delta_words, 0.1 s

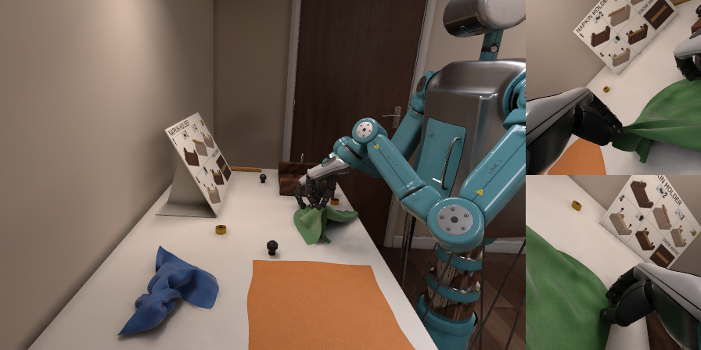R 169 421 1021, 0 100 0, -96 0 28, 19, tips 15 28 125, 21 62 125, 4 61 125. L 165 333 825, 0 100 0, 100 0 -9, 0, tips 14 -37 125, 19 -51 126, 3 -48 125. Base. Camera 436, 1 30 95, 100 -4 0

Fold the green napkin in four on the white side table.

R right 2 down 6 away 1 tipright 1 close 10t501506500i500495500m500495500 L right 0t503481493i501514494m501504498 B500500500
